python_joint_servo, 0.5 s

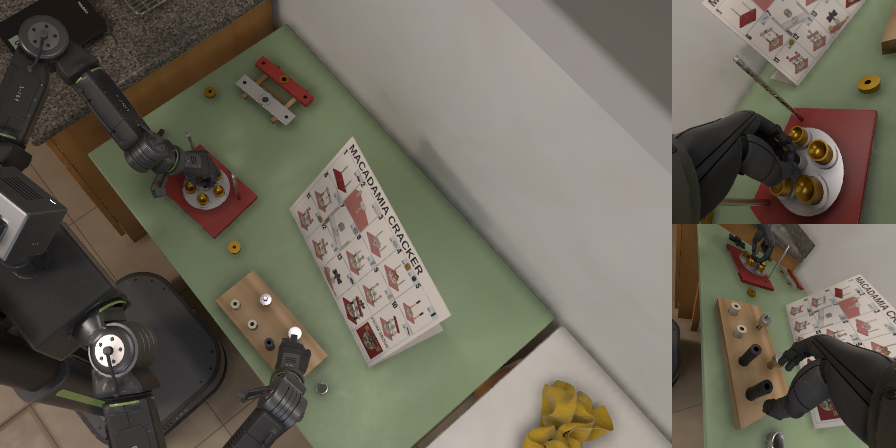R joints 108 125 -104 131 103 -66 -35, 288 -401 110, 0 0 -100, 78 63 0, 48, tips 12 9 105, 20 70 106, 6 70 106, -8 34 55, -18 33 50. L joints 99 39 -115 131 44 -58 78, 422 48 59, 0 0 -100, -86 51 0, 9, tips 13 -26 104, 22 -48 105, 4 -47 105, -9 -36 47, -18 -35 43. Torso joints 647. Base. Camera 186 -569 1550, 25 21 -94, 74 -67 4
right.servo_j([1.877, 2.177, -1.810, 2.290, 1.804, -1.149, -0.610])
right.gripper.move(0.048)
right.move_thumb(0.012, 0.009, 0.105)
right.move_index(0.020, 0.070, 0.106)
right.move_middle(0.006, 0.070, 0.106)
right.move_ring(-0.008, 0.034, 0.055)
right.move_little(-0.018, 0.033, 0.050)
left.servo_j([1.722, 0.686, -2.001, 2.290, 0.764, -1.008, 1.366])
left.gripper.move(0.009)
left.move_thumb(0.013, -0.026, 0.104)
left.move_index(0.022, -0.048, 0.105)
left.move_middle(0.004, -0.047, 0.105)
left.move_ring(-0.009, -0.036, 0.047)
left.move_little(-0.018, -0.035, 0.043)
torso.move(0.647)
base.move(0.000, 0.000, 0.000)

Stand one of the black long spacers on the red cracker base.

right.servo_j([1.851, 2.185, -1.907, 2.284, 1.755, -1.057, -0.652])
right.gripper.move(0.030)
right.move_thumb(0.013, 0.017, 0.105)
right.move_index(0.020, 0.059, 0.106)
right.move_middle(0.006, 0.059, 0.106)
right.move_ring(-0.008, 0.034, 0.056)
left.servo_j([1.724, 0.686, -2.000, 2.292, 0.766, -1.009, 1.366])
left.gripper.move(0.000)
left.move_thumb(0.016, -0.048, 0.095)
left.move_index(0.017, -0.034, 0.099)
left.move_middle(0.005, -0.037, 0.099)
